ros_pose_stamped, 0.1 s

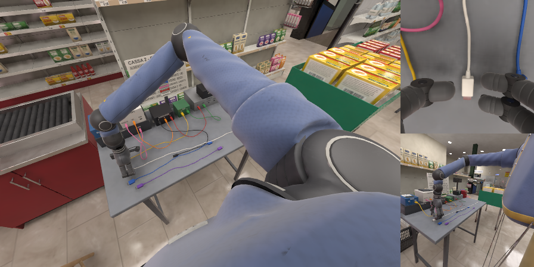R 663 42 27, 1 9 -100, -97 24 1, 28, tips 0 -26 159, 15 25 160, -15 25 160. Base. Head -36 50. Camera 120 -50 785, 52 -38 -77, -59 -81 0
pose: {position: {x: 0.6630, y: 0.0422, z: 0.0268}, orientation: {x: -0.616, y: 0.786, z: 0.030, w: 0.032}}
gripper: {position: 0.0283}
thumb: {thumb_x: 0.0000, thumb_y: -0.0259, thumb_z: 0.1586}
index: {index_x: 0.0152, index_y: 0.0248, index_z: 0.1601}
middle: {middle_x: -0.0152, middle_y: 0.0249, middle_z: 0.1599}
base: {forward: 0.0000, left: 0.0000, turn_left: 0.000}
head: {pan: -0.630, tilt: 0.868}

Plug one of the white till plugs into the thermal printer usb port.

pose: {position: {x: 0.6617, y: 0.0432, z: 0.0075}, orientation: {x: -0.626, y: 0.778, z: 0.031, w: 0.031}}
gripper: {position: 0.0265}
thumb: {thumb_x: 0.0000, thumb_y: -0.0269, thumb_z: 0.1586}
index: {index_x: 0.0152, index_y: 0.0238, index_z: 0.1601}
middle: {middle_x: -0.0152, middle_y: 0.0239, middle_z: 0.1599}
